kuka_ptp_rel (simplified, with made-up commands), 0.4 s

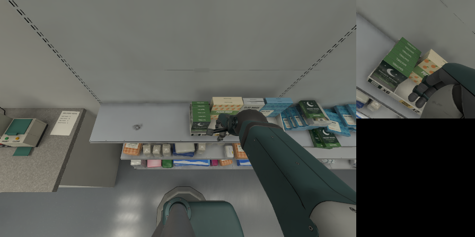R joints -82 7 120 29 0, 111 449 361, -3 -23 -97, 14 96 -23, 31, tips 15 24 124, 21 70 126, 4 70 125. Torso joints 938. Base. Head 90 62. Camera -60 240 890, 0 47 -88, 100 0 0

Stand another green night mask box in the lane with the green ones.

PTP_REL {A1 0.09, A2 -5.13, A3 2.73, A4 2.50, A5 -0.08}
GRIP(96.0)
SET_thumb({thumb_x -0.3, thumb_y -28.1, thumb_z -0.8})
SET_index({index_x 0.1, index_y 26.5, index_z -0.7})
SET_middle({middle_x -0.1, middle_y 28.7, middle_z -0.3})
